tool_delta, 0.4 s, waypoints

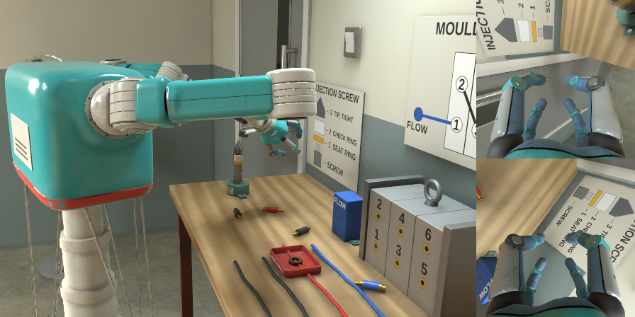R 146 318 1289, 59 58 57, 65 -76 10, 48, tips 0 -31 123, 30 0 123, 0 31 123, -31 0 123. L -54 274 1577, 78 57 27, -14 57 -81, 46, tips 0 30 123, 30 0 123, 0 -30 123, -30 0 123. Base. Camera 520, 0 27 96, 100 0 0

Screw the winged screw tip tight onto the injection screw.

done
